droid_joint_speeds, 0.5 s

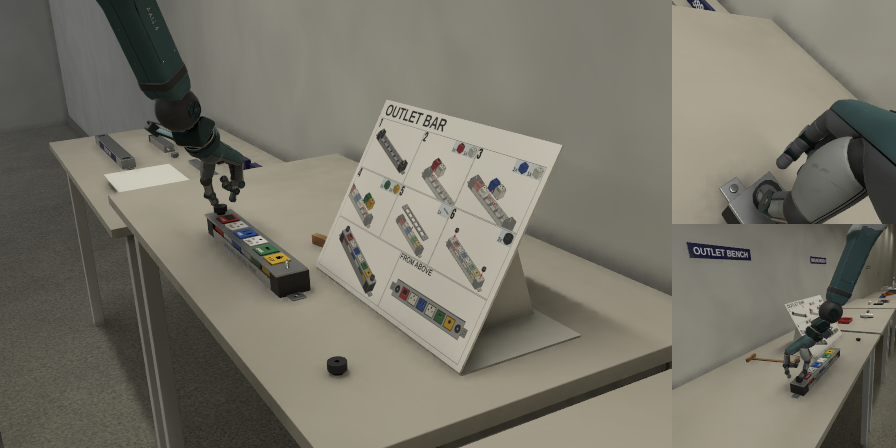R joints 23 70 86 -15 18, 658 -226 918, 13 15 -98, 79 -61 1, 12, tips 18 31 121, 15 72 126, 7 43 74. Torso joints 860. Base. Camera -746 -593 1343, 94 10 -32, 9 -99 -6

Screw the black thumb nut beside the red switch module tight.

[-0.08, -0.01, -0.02, 0.00, -1.31, 0.61, 0.009, 0.018, 0.002, 0.000, 0.000, 0.000, 0.000, 0.000, 0.000, 0.000, 0.000, 0.000, 0.001]
